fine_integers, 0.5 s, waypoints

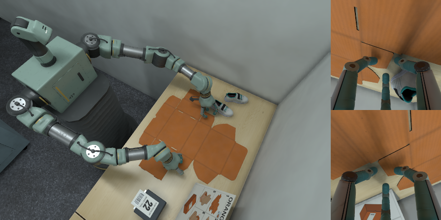R 709 -11 28, 36 11 -93, 75 55 36, 44, tips 0 -31 147, 26 15 146, -26 15 146. L 703 372 26, 36 -11 -93, -66 67 -33, 44, tips 0 30 147, 26 -15 147, -26 -15 147. Base. Camera 803 -212 1111, -28 38 -88, 85 53 -4
70867,-1082,2757,13103,25170,3876,4436,0,-3053,14670,2611,1477,14647,-2614,1476,14648,70350,37227,2560,-11139,25993,-3489,4429,0,3032,14670,2584,-1539,14688,-2593,-1516,14685,0,0,0

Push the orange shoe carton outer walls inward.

70894,-1047,2548,13091,25169,3879,4450,0,-3070,14675,2637,1487,14655,-2639,1485,14656,70350,37283,2429,-11138,25988,-3495,4453,0,3096,14704,2604,-1551,14695,-2616,-1532,14693,-11,-10,5
